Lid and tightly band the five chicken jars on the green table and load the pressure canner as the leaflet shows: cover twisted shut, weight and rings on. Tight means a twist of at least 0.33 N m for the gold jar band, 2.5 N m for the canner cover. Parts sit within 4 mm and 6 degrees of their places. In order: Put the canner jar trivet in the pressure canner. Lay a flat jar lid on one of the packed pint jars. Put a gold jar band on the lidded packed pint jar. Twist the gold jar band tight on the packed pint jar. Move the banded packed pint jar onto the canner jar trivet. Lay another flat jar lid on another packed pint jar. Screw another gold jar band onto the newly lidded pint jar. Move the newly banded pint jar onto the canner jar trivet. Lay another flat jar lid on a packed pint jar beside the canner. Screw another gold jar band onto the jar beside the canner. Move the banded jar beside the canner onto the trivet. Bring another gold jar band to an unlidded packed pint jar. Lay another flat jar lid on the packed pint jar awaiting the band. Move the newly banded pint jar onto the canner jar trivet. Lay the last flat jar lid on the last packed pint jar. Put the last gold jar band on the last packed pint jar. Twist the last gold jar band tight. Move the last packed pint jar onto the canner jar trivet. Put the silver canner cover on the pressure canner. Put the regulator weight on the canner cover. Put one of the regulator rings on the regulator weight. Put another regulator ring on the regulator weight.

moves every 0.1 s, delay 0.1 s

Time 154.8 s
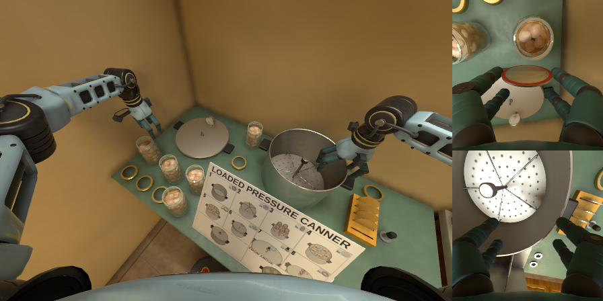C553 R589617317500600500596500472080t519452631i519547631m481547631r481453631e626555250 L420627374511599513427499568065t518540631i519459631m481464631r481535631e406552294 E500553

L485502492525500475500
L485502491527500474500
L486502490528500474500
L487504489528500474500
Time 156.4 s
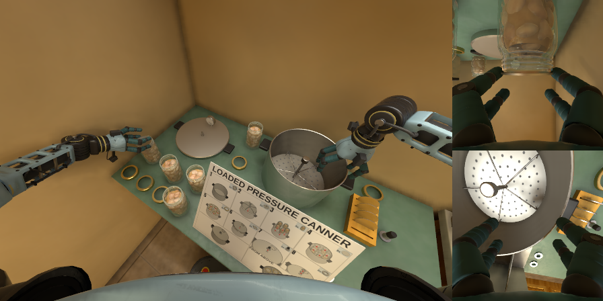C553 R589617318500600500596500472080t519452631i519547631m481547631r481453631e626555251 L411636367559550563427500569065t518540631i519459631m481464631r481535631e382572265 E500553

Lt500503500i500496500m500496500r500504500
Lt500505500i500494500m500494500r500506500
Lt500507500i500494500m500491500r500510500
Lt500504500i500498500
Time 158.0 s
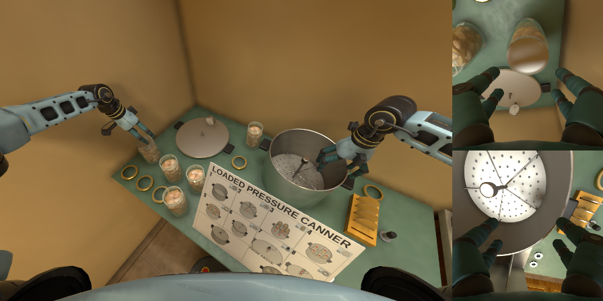C553 R589617318500600500596500472080t519452631i519547631m481547631r481453631e626555250 L413629370509599509427501568076t518546631i519454631m481455631r481546631e399553290 E500553

L503494500487500514500
hold
hold
hold
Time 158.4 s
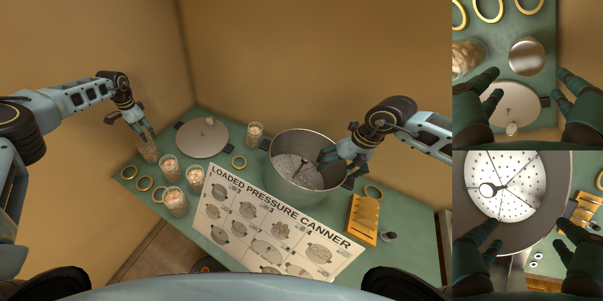C553 R589617317500600500596500472080t519452631i519547631m481547631r481453631e626555250 L414628370500600501427500568076t518546631i519454631m481455631r481546631e407553295 E500553

hold
L500500499
hold
hold
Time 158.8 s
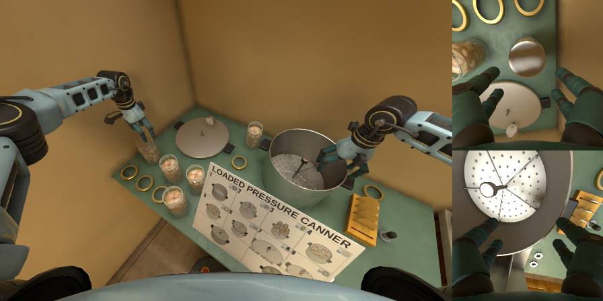C553 R589617317500600500596500472080t519452631i519547631m481547631r481453631e626555250 L414628370500600500427500568076t518546631i519454631m481455631r481546631e408553295 E500553

L500505498t500501500i500499500m500498500r500502500
L499511497
L498520497r500501500
L498525496
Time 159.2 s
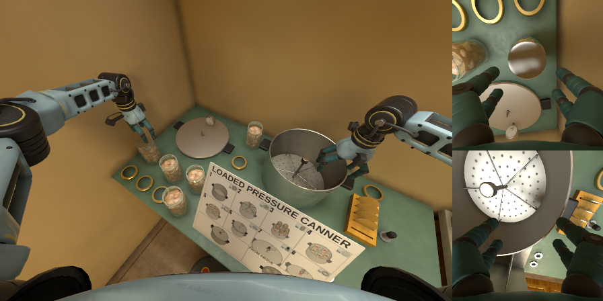C553 R589617318500600500596500472080t519452631i519547631m481547631r481453631e626555250 L413633370500600500427500568078t518547631i519453631m481453631r481547631e408555296 E500553

L498524496
L499519497
L499511498500500500500
L500505498
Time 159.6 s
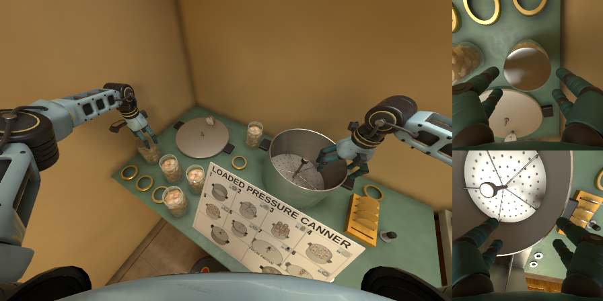C553 R589617317500600500596500472080t519452631i519547631m481547631r481453631e626555250 L413639369500600500427500568078t518547631i519453631m481453631r481547631e409559296 E500553

hold
L500500498t500495500i500505500m500505500r500495500
Lm500510500
Lt500495500i500505500r500495500
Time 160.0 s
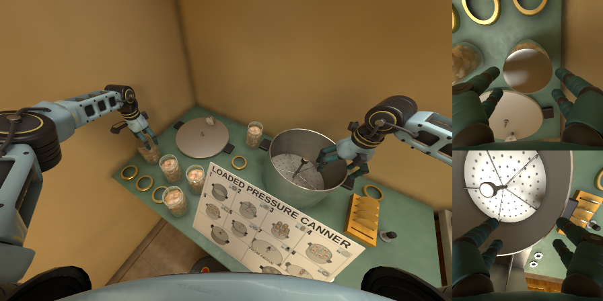C553 R589617317500600500596500472080t519452631i519547631m481547631r481453631e626555250 L413639369500600500427500568071t518544631i519456631m481457631r481544631e410559296 E500553

Lt500495500i500505500m500504500r500495500
Lt500495500i500505500m500503500r500495500
Lt500499500i500501500m500501500r500499500
Lt500499500i500503500m500503500r500498500
L500497499t500498500i500504500m500504499r500498500
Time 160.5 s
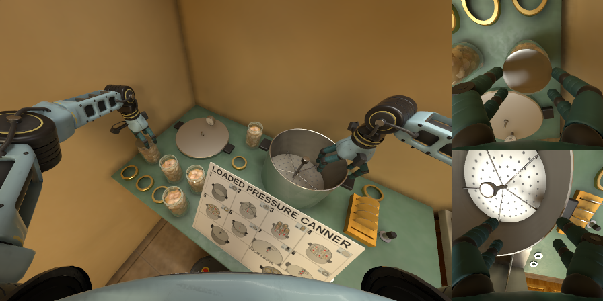C553 R589617317500600500596500472080t519452631i519547631m481547631r481453631e626555250 L413639369500600500427500568065t518540631i519459631m481462631r481539631e410559296 E500553

L500495499
L501495500t500497500i500504500r500498500
L502498501
L502502501
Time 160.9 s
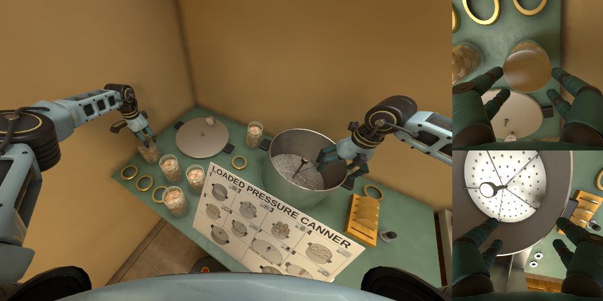C553 R589617317500600500596500472080t519452631i519547631m481547631r481453631e626555250 L413638369500600500427500568064t518540631i519459631m481466631r481538631e410558296 E500553

L502505500t500498500i500503500
Lt500499500i500501500
Lt500501500i500499500m500499500r500502500
Lt500503500i500497500m500496500r500504500
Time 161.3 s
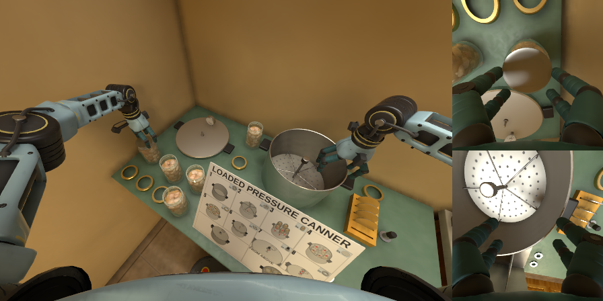C553 R589617318500600500596500472080t519452631i519547631m481547631r481453631e626555250 L414639370500600500427500568066t518540631i519458631m481466631r481537631e411559297 E500553

Lt500505500i500495500m500494500r500506500
Lt500507500i500494500m500489500r500508500
Lt500504500i500497500r500506500
Lt500501500
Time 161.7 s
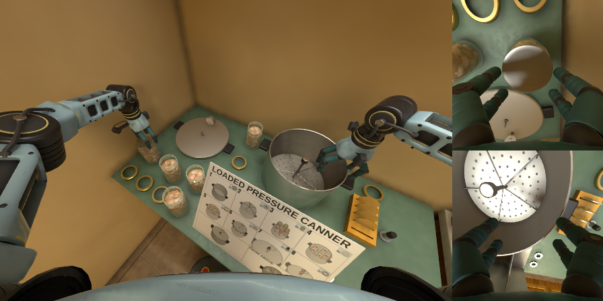C553 R589617317500600500596500472080t519452631i519547631m481547631r481453631e626555250 L414639370500600500427500568076t518546631i519454631m481458631r481544631e411560297 E500553

hold
Li500501500
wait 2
L499499498t500501500i500499500m500499501r500501500
L498498497
L498498496
